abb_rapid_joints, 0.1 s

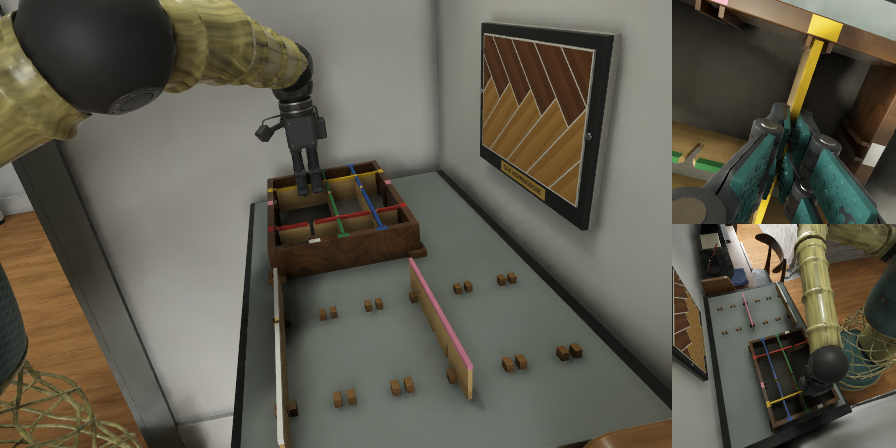R joints 110 -2 73 82 -67 -76 -106, 686 286 67, 0 0 -100, -7 100 0, 4. Torso joints 483. Camera 730 -582 410, 0 89 -45, 99 -6 -13
MoveAbsJ [110.1,-2.1,73.1,82.3,-67.1,-76.3,-105.7], vmax, fine, tool0;
g_MoveTo 4.2;
Set_torso [482.6];

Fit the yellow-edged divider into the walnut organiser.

MoveAbsJ [110.0,-2.1,73.0,82.3,-67.1,-76.2,-105.7], vmax, fine, tool0;
g_MoveTo 33.2;
